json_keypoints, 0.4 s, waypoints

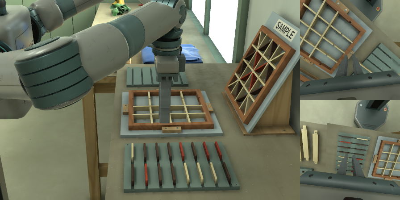R 529 -290 156, 0 0 -100, 0 100 0, 18. L 561 188 59, -1 -1 -100, -73 69 0, 18. Camera 455 -1127 602, 4 90 -43, 100 -4 0
{"right": {"points": [529.8, -289.8, 276.3, 529.2, -308.6, 156.3, 529.2, -270.6, 156.3]}, "left": {"points": [562.5, 188.5, 178.6, 547.6, 200.6, 58.7, 575.2, 174.4, 58.6]}}

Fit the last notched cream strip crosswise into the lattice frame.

{"right": {"points": [529.8, -289.3, 276.3, 529.3, -308.3, 156.3, 529.3, -270.4, 156.3]}, "left": {"points": [567.6, 285.3, 177.8, 548.7, 289.5, 57.9, 585.8, 281.0, 57.8]}}
